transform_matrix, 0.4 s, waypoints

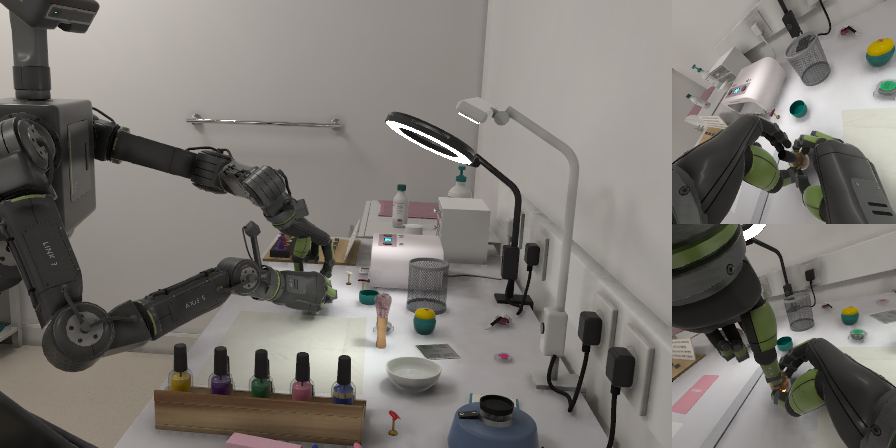R 555 -48 19, 25 78 -58, 97 -21 14, 23, tips 15 28 124, 25 67 126, 6 65 125, -10 43 56, -22 42 51. L 554 -41 56, 1 1 -100, -88 -48 -1, 29, tips 15 -25 125, 23 -69 126, 7 -69 126, -10 -40 66, -21 -39 60. Base. Camera 419 -1368 455, 13 97 -21, 99 -13 3
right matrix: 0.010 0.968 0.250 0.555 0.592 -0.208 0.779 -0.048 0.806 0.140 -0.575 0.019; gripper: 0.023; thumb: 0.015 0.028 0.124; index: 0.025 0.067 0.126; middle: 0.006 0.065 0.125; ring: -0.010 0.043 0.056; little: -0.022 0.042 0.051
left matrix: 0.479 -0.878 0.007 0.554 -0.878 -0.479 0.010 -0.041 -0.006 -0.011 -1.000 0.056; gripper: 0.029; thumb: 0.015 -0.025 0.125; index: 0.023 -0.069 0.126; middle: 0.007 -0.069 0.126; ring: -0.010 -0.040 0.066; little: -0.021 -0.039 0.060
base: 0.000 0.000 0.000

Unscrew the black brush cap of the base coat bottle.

right matrix: 0.015 0.969 0.246 0.555 0.597 -0.206 0.775 -0.048 0.802 0.135 -0.582 0.018; gripper: 0.009; thumb: 0.016 0.057 0.113; index: 0.022 0.048 0.119; middle: 0.006 0.054 0.121; little: -0.021 0.041 0.052
left matrix: -0.366 -0.931 0.004 0.552 -0.931 0.366 0.009 -0.037 -0.010 0.000 -1.000 0.055; gripper: 0.030; thumb: 0.015 -0.024 0.125; little: -0.021 -0.039 0.059
